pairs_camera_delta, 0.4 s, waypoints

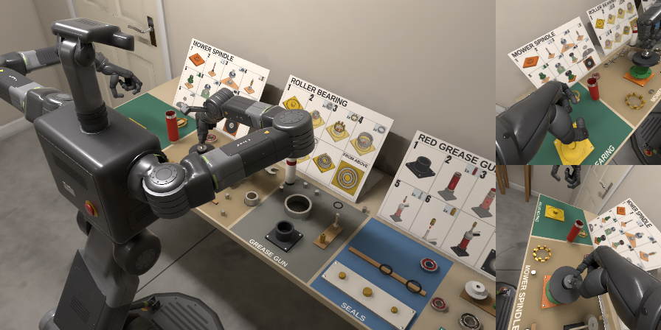R -154 -88 1458, -14 79 60, -35 -60 72, 0, tips 15 37 123, 17 55 124, 6 45 63, -11 43 56, -22 42 51. L -435 -248 1600, 17 91 38, -88 32 -36, 18, tips 17 -24 106, 17 -70 107, 6 -43 74, -10 -41 66, -21 -39 60. Base. Camera 1054, 0 -76 -65

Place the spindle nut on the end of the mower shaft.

R: position x=+0 y=+5 z=+4 rotation rx=-0.4 ry=-0.5 rz=+0.7 thumb thumb_x=+1 thumb_y=+6 thumb_z=-2 index index_x=+1 index_y=-6 index_z=-2 middle middle_x=+0 middle_y=-1 middle_z=+0 ring ring_x=+0 ring_y=+0 ring_z=+0 little little_x=+1 little_y=+0 little_z=+1 | L: position x=+0 y=+0 z=+0 rotation rx=+0.1 ry=+0.0 rz=+0.0 grip=-1 thumb thumb_x=+0 thumb_y=-1 thumb_z=+0 index index_x=+0 index_y=+0 index_z=+0 middle middle_x=+0 middle_y=+0 middle_z=-1 ring ring_x=+0 ring_y=+0 ring_z=-1 little little_x=+0 little_y=+0 little_z=-1 | base forward=+0 left=+0 turn_left=+0.0
